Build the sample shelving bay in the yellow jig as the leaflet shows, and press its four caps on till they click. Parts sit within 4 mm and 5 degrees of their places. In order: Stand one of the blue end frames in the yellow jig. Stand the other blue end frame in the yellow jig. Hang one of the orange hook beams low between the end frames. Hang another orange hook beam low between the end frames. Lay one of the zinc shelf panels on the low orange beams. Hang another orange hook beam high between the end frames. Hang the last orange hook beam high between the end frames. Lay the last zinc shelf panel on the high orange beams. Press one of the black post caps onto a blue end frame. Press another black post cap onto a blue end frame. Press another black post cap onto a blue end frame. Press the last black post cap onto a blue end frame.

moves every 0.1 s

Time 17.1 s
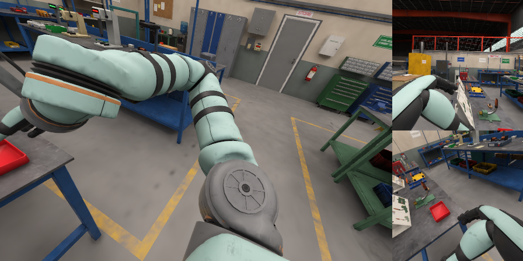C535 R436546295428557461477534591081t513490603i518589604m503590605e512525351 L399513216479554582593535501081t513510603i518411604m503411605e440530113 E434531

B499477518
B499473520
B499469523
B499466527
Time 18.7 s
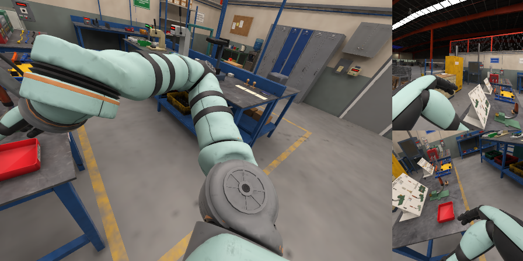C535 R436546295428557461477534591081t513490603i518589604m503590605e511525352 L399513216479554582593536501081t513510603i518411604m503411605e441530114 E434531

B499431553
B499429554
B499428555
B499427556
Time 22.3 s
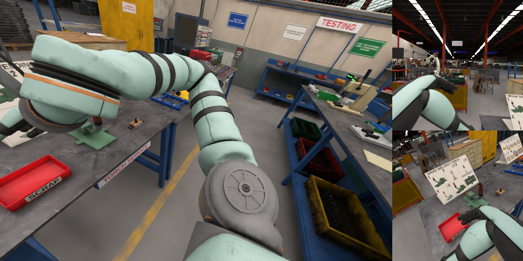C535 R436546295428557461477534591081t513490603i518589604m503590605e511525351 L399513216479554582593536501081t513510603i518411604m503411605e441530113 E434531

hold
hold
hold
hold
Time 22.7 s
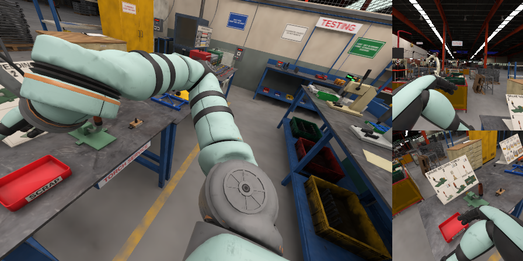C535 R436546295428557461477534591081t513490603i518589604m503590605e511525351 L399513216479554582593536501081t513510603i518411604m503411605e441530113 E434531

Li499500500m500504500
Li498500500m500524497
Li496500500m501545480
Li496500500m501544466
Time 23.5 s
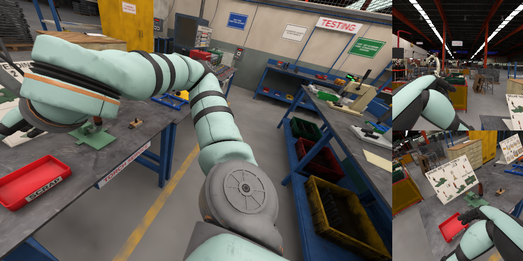C535 R436546295428557461477534591081t513490603i518589604m503590605e511525351 L399513216479554582593536501060t513511603i513412604m505463566e441530113 E434531

hold
Lm500500497 B500498500
B501495500
B501492500
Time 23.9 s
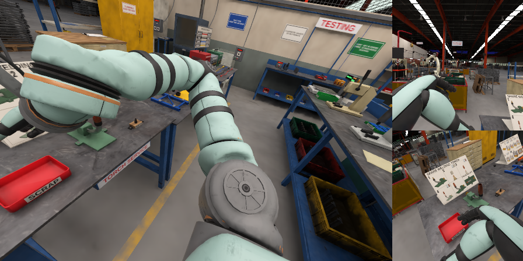C535 R436546295428557461477534591081t513490603i518589604m503590605e511525352 L399513216479554582593535501060t513511603i513412604m505463563e441530114 E434531

B502489500
B503485500
B503482500
B503479500
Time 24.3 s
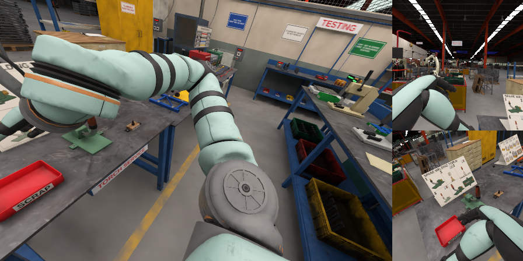C535 R436546295428557461477534591081t513490603i518589604m503590605e511525351 L399513216479554582594535501060t513511603i513412604m505463563e441530112 E434531

B504475500
B504472500
B505469500
B506465500
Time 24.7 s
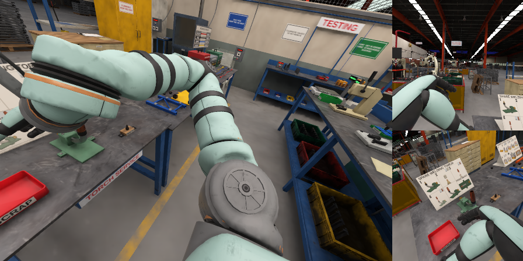C535 R436546295428557461477534591081t513490603i518589604m503590605e511525350 L399513216479554582593536501060t513511603i513412604m505463563e441530112 E434531

B506462500
B506460500
B506457500
B507454500
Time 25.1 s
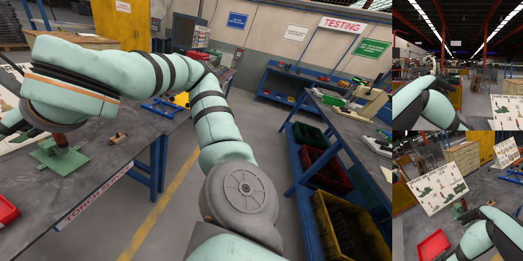C535 R436546295428557461477534591081t513490603i518589604m503590605e511525349 L399513216479554582594535501060t513511603i513412604m505463563e441530111 E434531

B508451500
B508449500
B508447500
B509444500
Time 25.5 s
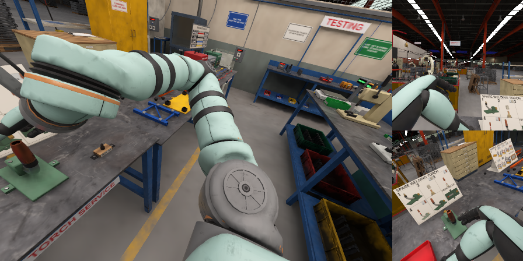C535 R436546295428557461477534591081t513490603i518589604m503590605e511525348 L399513216479554582594535501060t513511603i513412604m505463563e440530110 E434531

B509442500
B509440500
B510438500
B511436500
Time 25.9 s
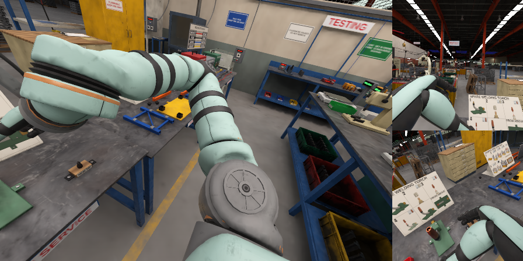C535 R436546295428557461477534591081t513490603i518589604m503590605e510525348 L399513216479554582593536501060t513511603i513412604m505463563e440530110 E434531

B510434500
B510432500
B511432500
B511431500
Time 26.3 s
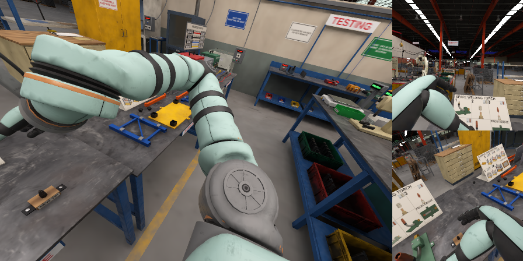C535 R436546295428557461477534591081t513490603i518589604m503590605e510525348 L399513216479554582593536501060t513511603i513412604m505463563e440530110 E434531

B511429500
B511428500
B512427500
B512427500
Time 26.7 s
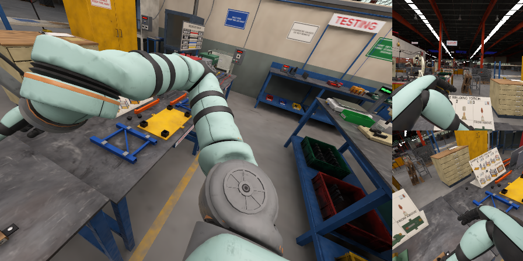C535 R436546295428557461477534591081t513490603i518589604m503590605e510525347 L399513216479554582593536501060t513511603i513412604m505463563e440530109 E434531

B511427500
B511426500
B512426500
B512426500
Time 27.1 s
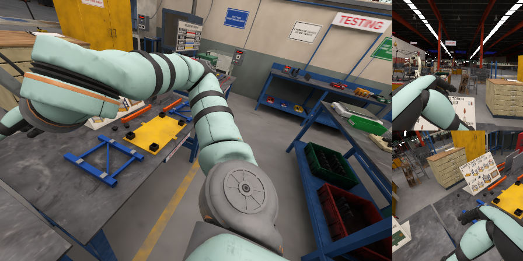C535 R436546295428557461477534591081t513490603i518589604m503590605e510525347 L399513216479554582593536501060t513511603i513412604m505463563e440530109 E434531

B511426500
B511426500
B512427500
B512428500
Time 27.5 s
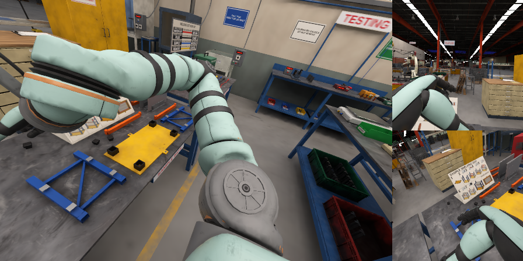C535 R436546295428557461477534591081t513490603i518589604m503590605e511525351 L399513216479554582593536501060t513511603i513412604m505463563e441530113 E434531

B511429500
B511429500
B511431500
B511432500
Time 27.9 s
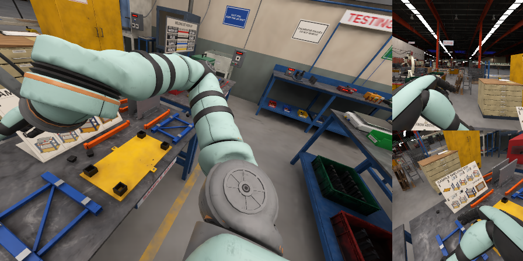C535 R436546295428557461477534591081t513490603i518589604m503590605e511525351 L399513216479554582593536501060t513511603i513412604m505463563e441530113 E434531

B510433500
B510435500
B510437500
B510439500
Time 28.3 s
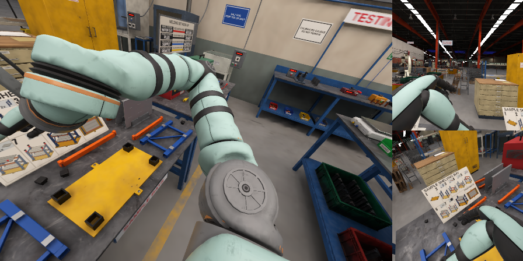C535 R436546295428557461477534591081t513490603i518589604m503590605e510525348 L399513216479554582593536501060t513511603i513412604m505463563e440530110 E434531

B509441500
B509442500
B509445500
B508447500
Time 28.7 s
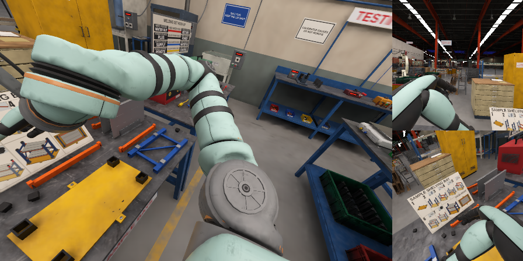C535 R436546295428557461477534591081t513490603i518589604m503590605e510525348 L399513216479554582593536501060t513511603i513412604m505463563e440530110 E434531

B508450500
B508453500
B507455500
B506457500
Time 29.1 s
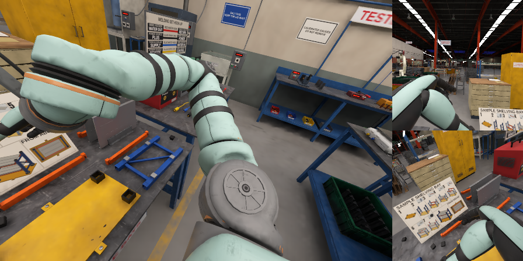C535 R436546295428557461477534591081t513490603i518589604m503590605e511525351 L399513216479554582593536501060t513511603i513412604m505463563e441530113 E434531

B506461500
B506464500
B505467500
B504470500
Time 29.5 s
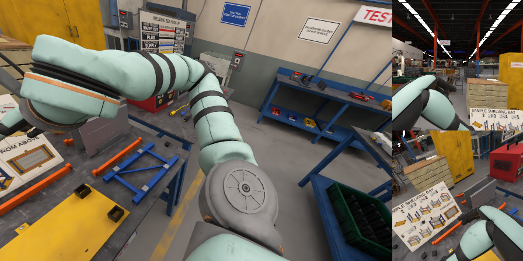C535 R436546295428557461477534591081t513490603i518589604m503590605e511525349 L399513216479554582593536501060t513511603i513412604m505463563e441530111 E434531

B504473500
B504476500
B503480500
B503483500
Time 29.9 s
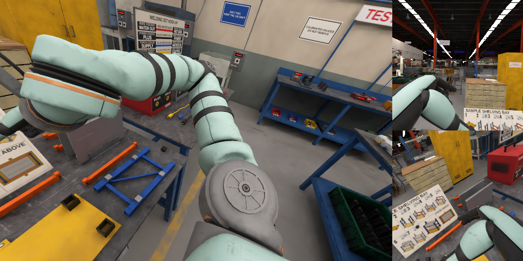C535 R436546295428557461477534591081t513490603i518589604m503590605e511525350 L399513216479554582593536501060t513511603i513412604m505463563e441530112 E434531

B503486500
B502490500
B501493500
hold
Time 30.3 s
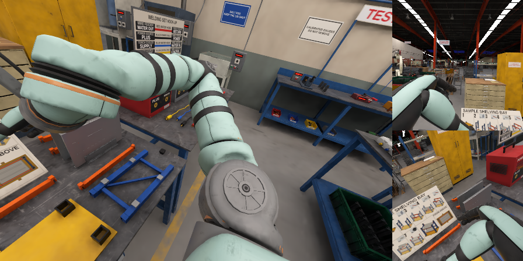C535 R436546295428557461477534591081t513490603i518589604m503590605e511525351 L399513216479554582593536501060t513511603i513412604m505463563e441530113 E434531

hold
hold
hold
hold
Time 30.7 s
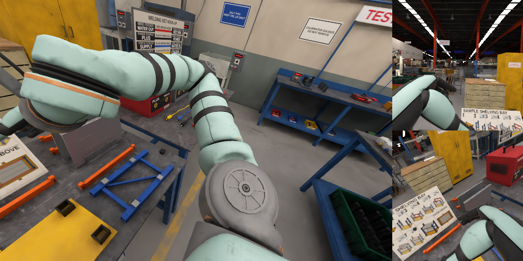C535 R436546295428557461477534591081t513490603i518589604m503590605e511525352 L399513216479554582593535501060t513511603i513412604m505463563e441530114 E434531

hold
hold
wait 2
E502500
E514502
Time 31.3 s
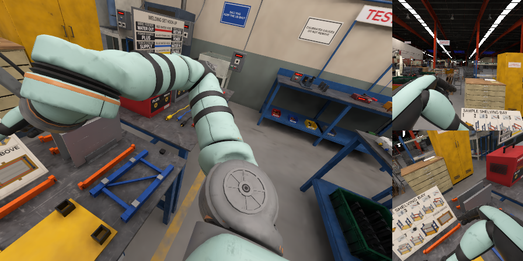C535 R436546295428557461477534591081t513490603i518589604m503590605e511525351 L399513216479554582593536501060t513511603i513412604m505463563e441530113 E434531

E537505
E567508
E596512
E622515
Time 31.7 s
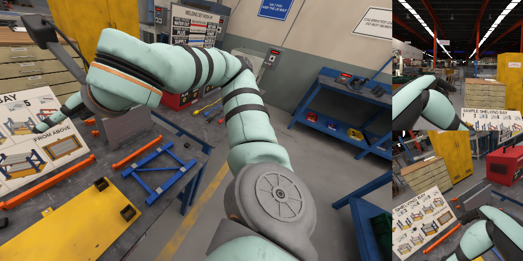C540 R454545310420557480500534594081t513490603i518589604m503590605e541524346 L399512242500554584591536478060t513511603i513412604m505463563e414528132 E448533

E642517
E655519
E661519
E660519
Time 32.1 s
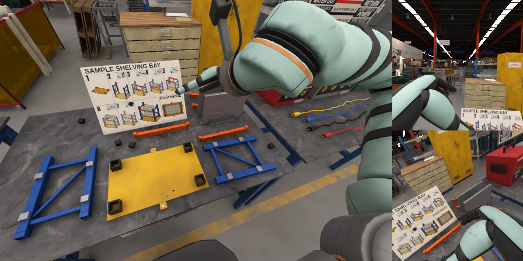C549 R512542324424557532557534575081t513490603i518589604m503590605e603521300 L427509303551554567559535427060t513511603i513412604m505463563e374526206 E486538

E651518
E635516
E612514
E584510
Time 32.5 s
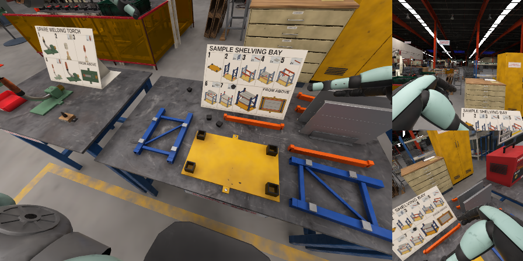C552 R560541306452557567588534534081t513490603i518589604m503590605e625521237 L477509333579554531512536407060t513511603i513412604m505463563e381525278 E518542

E552507
hold
hold
hold
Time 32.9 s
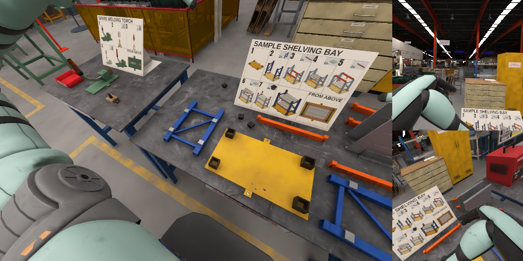C553 R576541291469557576593534512081t513490603i518589604m503590605e624520209 L501508336584554512490535407060t513511603i513412604m505463563e395525306 E531543

hold
hold
hold
L499500499502502501500t500499500i500501500
L498501500504505503500t500494501i500507501
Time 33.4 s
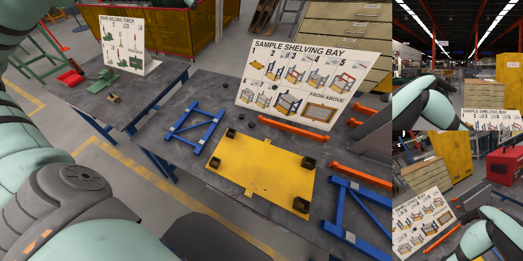C553 R576541291469557576593534512081t513490603i518589604m503590605e623520209 L502509336583554511489537408060t513510603i513413605m505463563e395526307 E532543

L496505502506509506500t500488501i500512501
L495510503508511507500t500485501i500510500
L494515503509512508500t500487500
L493518503510513508500t500495500i500505499
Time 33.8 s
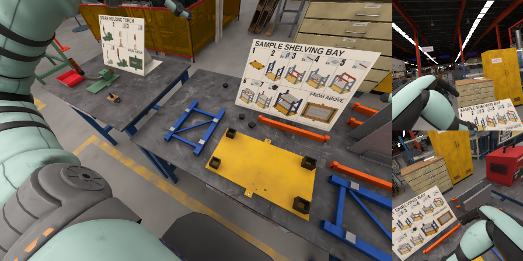C553 R576541291469557576593534512081t513490603i518589604m503590605e624520209 L499515338578563504468546417036t513494605i513427606m505463563e395537311 E532543

L493519502510513508500t500496500i500502500
L494520502509513508500t500499500i500499500
L494521502509513509500t500487499i500509499m500500499
L494522502509512509500t500499500i500501500m500501500
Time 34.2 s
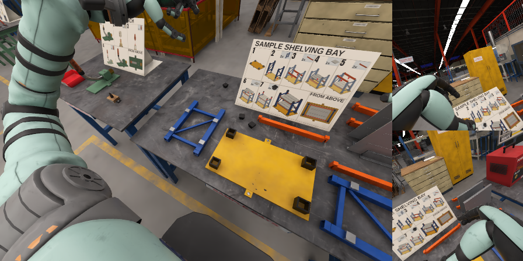C553 R576541290469557576593534512081t513490603i518589604m503590605e624520209 L497524339571570500449551431031t513490604i513430606m505463562e397552313 E532543

L494523501509512508500t500489499i500511499m500500499
L494524500509513508500t500504500i500497500m500500501
L494524500510513509500m500500501
L495524500510512509500m500500501
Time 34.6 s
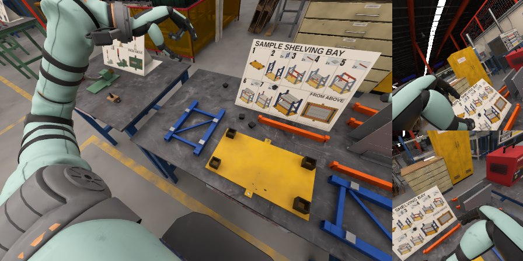C553 R576541290469557576593534512081t513490603i518589604m503590605e624520209 L494535340562579498431553450027t513488604i513433605m505463563e398562313 E532543

L495525499509512509500t500503500e507519501
L495525498509513509500m500500499e507518501
L496525498509513508500
L496526498509512508500
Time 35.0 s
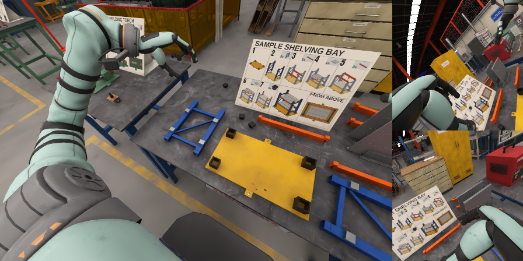C553 R576541290469557576593534512081t513490603i518589604m503590605e624520209 L491549340550587499416548475031t513491604i513430605m505463562e401570313 E532543

L496526497509512509500
L496526496509513509500
L497527495509513508500
L497528494509512508500
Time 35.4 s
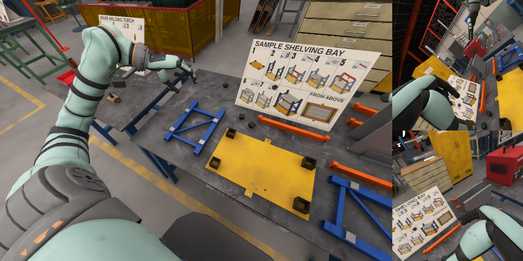C553 R576541290469557576593534512081t513490603i518589604m503590605e624520209 L489562339539592503408539499031t513491604i513430605m505464562e401575311 E532543

L498528494509512509500e504511498
L498528493509513509500
L498529492509513508500
L499530492510512508500
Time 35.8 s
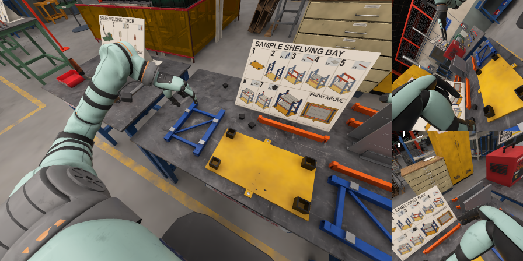C553 R576542291469557576593534512081t513490603i518589604m503590605e624521209 L488576337529595510406526522031t513491604i513430605m505464562e403580309 E532543

L499531491510512509500
L499531489509513509500e504512496
L500533488509513508500
L502535487509512508500
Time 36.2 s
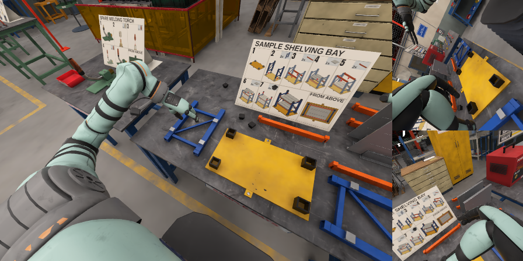C553 R576541290469557576593534512081t513490603i518589604m503590605e624520209 L488592332520596520410510542031t513491604i513430605m505464562e404586307 E532543

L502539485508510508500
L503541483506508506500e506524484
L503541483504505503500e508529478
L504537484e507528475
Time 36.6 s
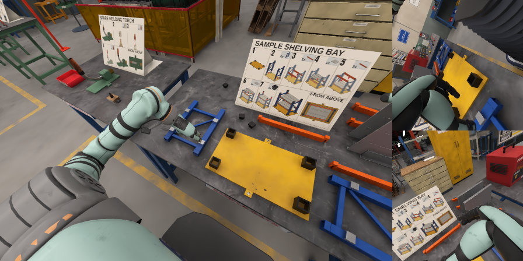C553 R576541290469557576593534512081t513490603i518589604m503590605e623520209 L489610326516595526415500552031t513491604i513430605m505464562e406596299 E532543

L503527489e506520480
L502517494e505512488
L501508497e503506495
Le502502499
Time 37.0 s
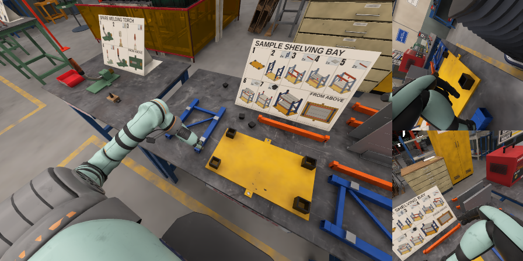C553 R576541290469557576593534512081t513490603i518589604m503590605e623520209 L490617324516595526414500552031t513491604i513430605m505464562e407602292 E532543

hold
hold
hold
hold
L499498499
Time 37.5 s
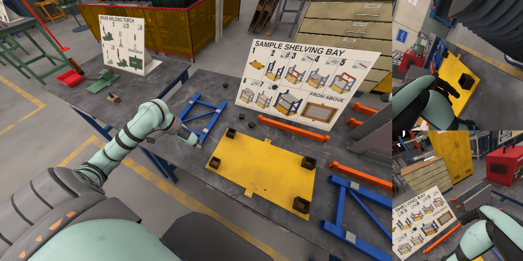C553 R576541290469557576593534512081t513490603i518589604m503590605e623520209 L490617324515595526414500552031t513491604i513430605m505464562e407603292 E532543

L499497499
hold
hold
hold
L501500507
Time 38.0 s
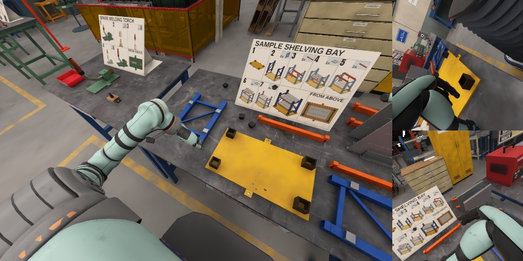C553 R576541290469557576593534512081t513490603i518589604m503590605e623520209 L489617324515595526414500552031t513491604i513430605m505464562e407602292 E532543

L503501517
L507499525
L510497530e518499520
L510497524501499500500
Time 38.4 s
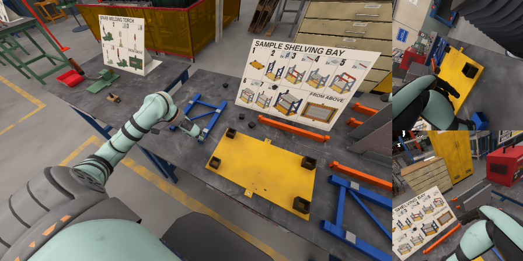C553 R576541291469557576593534512081t513490603i518589604m503590605e624520209 L492617334515596525414500552031t513491604i513430605m505464562e412602299 E532543

L508498514502499499500
L504499506
hold
hold
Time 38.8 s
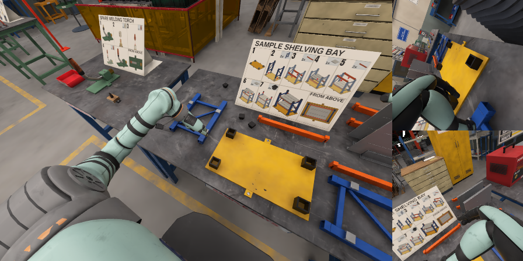C553 R576541290469557576593534512081t513490603i518589604m503590605e623520209 L495617338516595527414500551031t513491604i513430605m505464562e415602301 E532543

hold
L500504500
L500510500
L501516501501499500500
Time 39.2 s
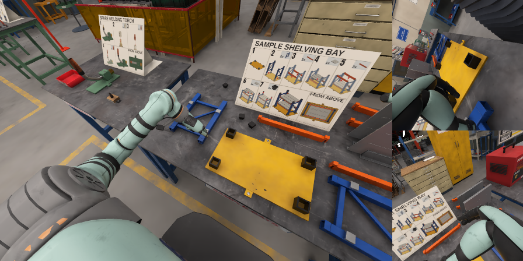C553 R576541290469557576593534512081t513490603i518589604m503590605e623520209 L495620339516595527414500551031t513491604i513430605m505464562e416603300 E532543

L502522502
L501523503
L501521502e510511491
L501515501e509509493
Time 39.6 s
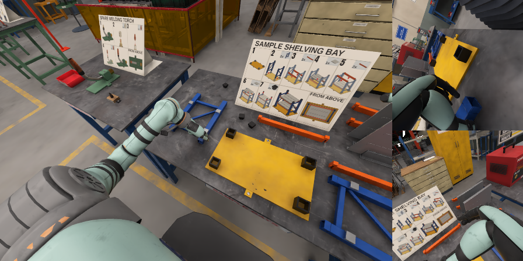C553 R576541290469557576593534512081t513490603i518589604m503590605e623520209 L496630340516595527414500550031t513491604i513430605m505464562e419608295 E532543

L501509501e506505496
L500504500
hold
hold
